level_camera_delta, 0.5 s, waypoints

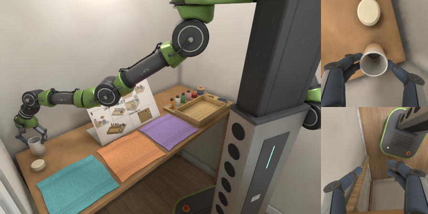R 545 689 965, 0 100 0, -74 0 -67, 55, tips 0 -37 146, 12 36 147, -12 36 147. L -619 600 730, 0 100 0, -97 0 -26, 50, tips 0 33 145, 12 -34 146, -12 -33 146. Base. Camera 677, -1 50 87, 100 2 0

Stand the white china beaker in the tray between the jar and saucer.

R500500500500500500500t500500500i500500500m500500500 L505462499500500500486t500485496i500514497m500513497 B500500500
